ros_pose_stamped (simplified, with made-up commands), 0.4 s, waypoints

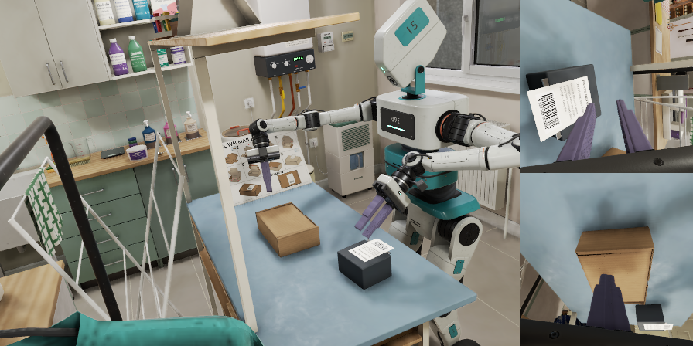R 653 -123 156, 15 55 -82, -96 27 0, 0. L 518 329 146, 81 11 -58, 58 8 81, 34. Base. Camera 1076 1248 773, -26 -90 -36, -93 33 -15
right_pose: {position: {x: 0.6527, y: -0.1225, z: 0.1561}, orientation: {x: -0.578, y: 0.759, z: 0.184, w: 0.238}}
right_gripper: {position: 0.0000}
left_pose: {position: {x: 0.5179, y: 0.3292, z: 0.1456}, orientation: {x: 0.586, y: 0.669, z: 0.345, w: 0.301}}
left_gripper: {position: 0.0343}
base: {forward: 0.0000, left: 0.0000, turn_left: 0.000}

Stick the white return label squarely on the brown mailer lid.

right_pose: {position: {x: 0.6512, y: -0.1221, z: 0.1577}, orientation: {x: -0.578, y: 0.759, z: 0.183, w: 0.239}}
right_gripper: {position: 0.0005}
left_pose: {position: {x: 0.5162, y: 0.3292, z: 0.1465}, orientation: {x: 0.586, y: 0.668, z: 0.345, w: 0.302}}
base: {forward: -0.0863, left: 0.0000, turn_left: 0.001}
